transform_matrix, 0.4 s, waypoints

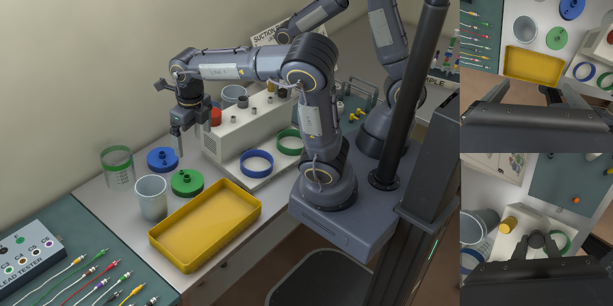R 449 -128 173, -1 0 -100, -91 -42 1, 34. L 351 378 317, 0 -1 -100, 17 -99 1, 110. Base. Camera -383 999 1121, 52 -54 -66, -72 -70 0
right matrix: 0.416 -0.909 -0.005 0.449 -0.909 -0.416 -0.002 -0.128 0.000 0.005 -1.000 0.173; gripper: 0.034
left matrix: 0.985 0.172 -0.001 0.351 0.172 -0.985 -0.005 0.378 -0.002 0.005 -1.000 0.317; gripper: 0.110
base: 0.000 0.000 0.000

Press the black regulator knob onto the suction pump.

right matrix: 0.416 -0.910 -0.004 0.449 -0.910 -0.416 -0.002 -0.128 0.001 0.005 -1.000 0.160; gripper: 0.000
